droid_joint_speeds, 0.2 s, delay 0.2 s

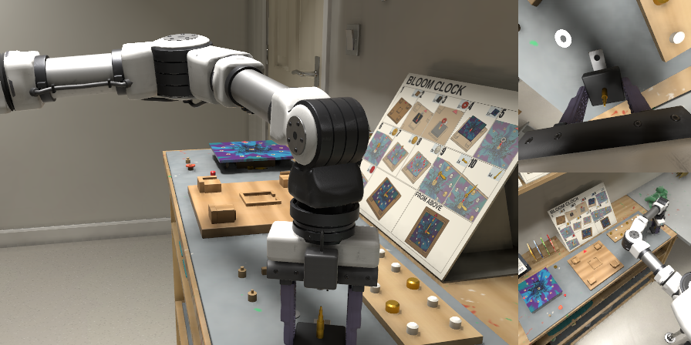R joints -10 95 97 85 84 83 34, 731 -309 859, 0 0 -100, 95 -31 0, 55. Torso joints 612. Base. Camera 589 -798 1182, 15 95 -27, 99 -15 0

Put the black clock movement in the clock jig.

[-0.59, 0.07, -0.07, 0.46, -0.02, 0.01, 0.65, 0.59, 0.000, 0.000, 0.000, 0.00]
